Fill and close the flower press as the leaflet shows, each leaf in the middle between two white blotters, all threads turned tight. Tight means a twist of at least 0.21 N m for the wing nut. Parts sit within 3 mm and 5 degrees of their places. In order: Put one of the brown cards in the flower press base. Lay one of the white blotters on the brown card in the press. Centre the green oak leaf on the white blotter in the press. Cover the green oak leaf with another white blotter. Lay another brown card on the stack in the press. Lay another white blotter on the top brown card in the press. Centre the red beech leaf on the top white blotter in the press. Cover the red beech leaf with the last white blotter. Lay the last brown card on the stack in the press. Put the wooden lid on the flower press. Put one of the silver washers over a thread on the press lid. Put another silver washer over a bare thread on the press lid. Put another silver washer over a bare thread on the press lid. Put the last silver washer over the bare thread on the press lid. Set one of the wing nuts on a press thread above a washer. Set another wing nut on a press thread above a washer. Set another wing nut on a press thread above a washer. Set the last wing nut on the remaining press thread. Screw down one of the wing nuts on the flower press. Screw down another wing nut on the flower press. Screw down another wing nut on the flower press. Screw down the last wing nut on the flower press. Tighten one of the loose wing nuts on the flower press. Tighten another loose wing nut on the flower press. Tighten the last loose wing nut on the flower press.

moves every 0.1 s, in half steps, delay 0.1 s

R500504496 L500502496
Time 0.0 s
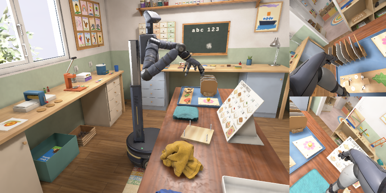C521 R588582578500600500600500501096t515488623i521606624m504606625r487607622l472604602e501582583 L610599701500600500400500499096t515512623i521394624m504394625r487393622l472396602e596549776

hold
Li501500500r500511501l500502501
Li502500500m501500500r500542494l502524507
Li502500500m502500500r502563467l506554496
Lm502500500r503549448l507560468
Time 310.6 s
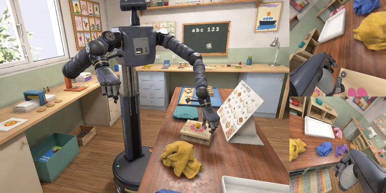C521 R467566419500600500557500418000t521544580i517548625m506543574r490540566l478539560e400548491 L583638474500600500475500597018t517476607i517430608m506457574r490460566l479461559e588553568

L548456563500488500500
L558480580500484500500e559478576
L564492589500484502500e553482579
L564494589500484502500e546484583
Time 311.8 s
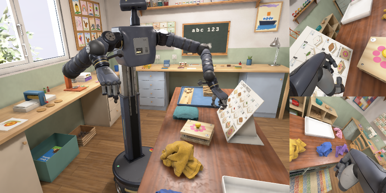C521 R467566419500600500557500418000t521544580i517548625m506543574r490540566l478539560e400548491 L613625516501600500450500586018t517476607i517430608m506456574r491460566l479461559e612542609

hold
L502502500500500500500
L502502500
B500500505
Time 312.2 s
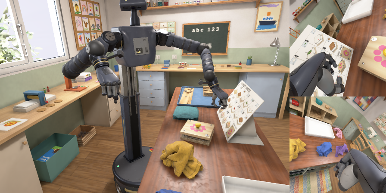C521 R467567419500600500557500418000t521544580i517548625m506543574r490540566l478539560e400548491 L614625516500600500449500586018t517476607i517430608m506456574r491460566l479461559e612542610

B500500515
B500500527
R506502501 L504504502 B500500537
B500500547
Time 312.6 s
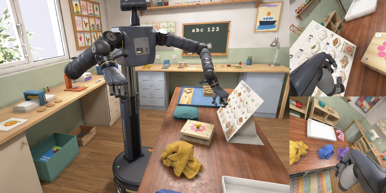C521 R476567419500600500561500421000t521544580i517548625m506543574r490540566l478539560e404548488 L618625524500600500445500583018t517476607i517430608m506456574r491460566l479461559e611542615

R506500503 L504504504 B500500556
R504500502 B500500563
B500500569
R502502502 B500500574
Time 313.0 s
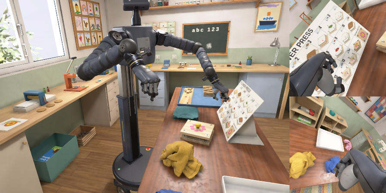C521 R508567421500600500574500432000t521544580i517548625m506543574r490540566l478539560e424548477 L629625549500600500431500573018t517476607i517430608m506456574r491460566l479461559e607542636

L502502502 B500500578
B500500580
B500500581
L500502502 B500500580
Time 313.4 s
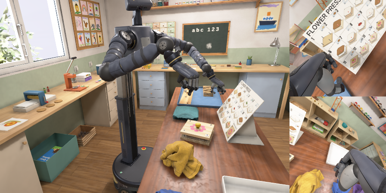C521 R549567434500600500587500451000t521544580i517548625m506543574r490540566l478539560e453548468 L637625586500600500416500555018t517476607i517430608m506456574r491460566l479461559e596542665

B500500578
B500500573
B500500568
B500500561
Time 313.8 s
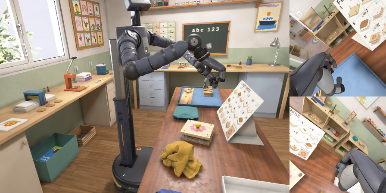C521 R583565455500600499596499472000t521544580i517548625m506543574r490540566l478539560e486549467 L635624624501600500406501535018t517476607i517430608m506456574r491460566l479461559e579542690

L517512492 B500500554
B500500545
R498500498 L500502498 B500500535
B501500525
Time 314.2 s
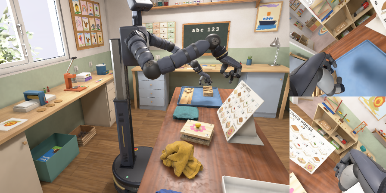C521 R607567472499600499599501487000t521544580i517548625m506543574r490540566l478539560e509549471 L632625646500600500402500520018t517476607i517430608m506456574r491460566l479461559e563542704

R490500497 B501500514
R491502493 L496498496
hold
hold
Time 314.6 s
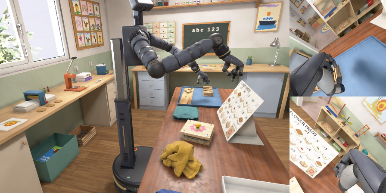C521 R611566477500600499600500491000t521544580i517548625m506543574r490540566l478539560e513548471 L630625652500600500401500516018t517476607i517430608m506456574r491460566l479461559e557542710

hold
R504502502 L502504502
hold
hold
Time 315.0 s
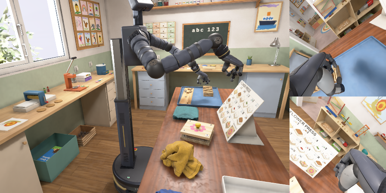C521 R610566477500600499600500490000t521544580i517548625m506543574r490540566l478539560e512548471 L630625651500600500401500517018t517476607i517430608m506456574r491460566l479461559e557542710

hold
L496510522500496500500
L489518549500492500500
L480526578500488500500
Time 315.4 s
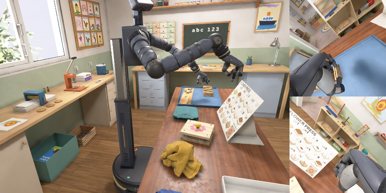C521 R610567476500600499600500490000t521544580i517548625m506543574r490540566l478539560e512548471 L629626654500600500401500515018t517476607i517430608m506456574r491460566l479461559e557542710

L477532596500484500500
L474534604500482500500
L474534602500484500500e458490536
L476532600500484500500e463488531
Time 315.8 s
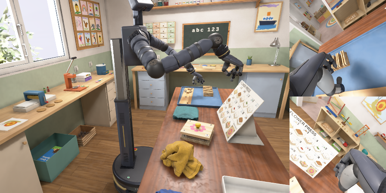C521 R610566477500600499600500490000t521544580i517548625m506543574r490540566l478539560e512548471 L624631675500600500400500503018t517476607i517430608m506456574r491460566l479461559e548542718

L476534600500484500500e463492527
L477540592500484500500
L480548578500486500500
L487554555500490500500
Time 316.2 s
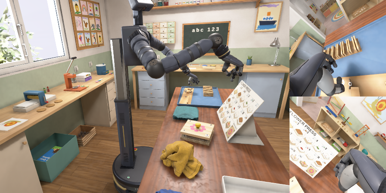C521 R610566476500600499600500490000t521544580i517548625m506543574r490540566l478539560e512548471 L619639695500600500400500492018t517476607i517430608m506456574r491460566l479461559e540541724

L493558535
L498552516502498500500
L501540506
L502524500
